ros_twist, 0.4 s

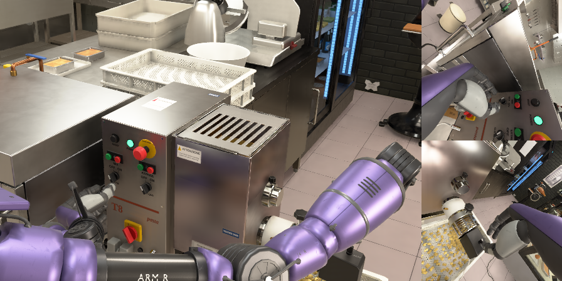R 1010 -667 924, 6 -2 -100, 86 51 5, 30, tips 26 54 218, 37 110 219, 7 110 219, -22 111 213, -48 115 191. L 704 17 938, 98 21 0, 18 -85 50, 30, tips 27 -54 218, 37 -110 220, 7 -110 220, -22 -111 213, -48 -115 191. Camera -240 -968 1763, 76 49 -43, 56 -83 4

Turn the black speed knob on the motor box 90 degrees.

right_twist: {linear: {x: 0.024, y: 0.031, z: -0.107}, angular: {x: 0.00, y: 0.00, z: 0.00}}
right_gripper: {position: 0.025}
right_thumb: {thumb_x: 0.001, thumb_y: 0.009, thumb_z: 0.001}
right_index: {index_x: 0.000, index_y: -0.008, index_z: 0.000}
right_middle: {middle_x: 0.000, middle_y: -0.008, middle_z: 0.000}
right_ring: {ring_x: 0.000, ring_y: -0.010, ring_z: 0.000}
right_little: {little_x: 0.000, little_y: -0.012, little_z: 0.000}
left_twist: {linear: {x: 0.000, y: 0.000, z: 0.000}, angular: {x: 0.00, y: 0.00, z: 0.00}}
left_gripper: {position: 0.031}
left_thumb: {thumb_x: 0.000, thumb_y: 0.000, thumb_z: 0.000}
left_index: {index_x: 0.000, index_y: 0.000, index_z: 0.000}
left_middle: {middle_x: 0.000, middle_y: 0.000, middle_z: 0.000}
left_ring: {ring_x: 0.000, ring_y: 0.000, ring_z: 0.000}
left_little: {little_x: 0.000, little_y: 0.000, little_z: 0.000}
